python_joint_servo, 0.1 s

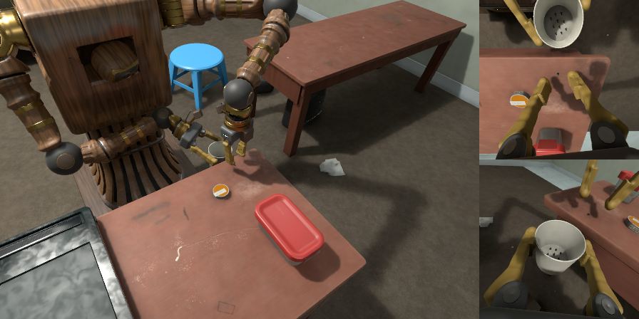R joints 31 -1 89 98 -33 66 72, 344 207 -20, 77 53 -35, 56 -83 -1, 73. L joints 106 43 58 110 -86 -67 78, 434 211 43, 0 1 -100, -26 97 0, 31. Torso joints 20. Camera 930 -143 660, -56 41 -72, 56 83 5
right.servo_j([0.545, -0.024, 1.558, 1.710, -0.574, 1.157, 1.251])
right.gripper.move(0.073)
left.servo_j([1.855, 0.747, 1.017, 1.914, -1.507, -1.164, 1.360])
left.gripper.move(0.031)
torso.move(0.020)

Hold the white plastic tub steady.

right.servo_j([0.544, -0.025, 1.576, 1.702, -0.565, 1.141, 1.245])
right.gripper.move(0.063)
left.servo_j([1.857, 0.748, 1.017, 1.915, -1.505, -1.166, 1.362])
torso.move(0.019)
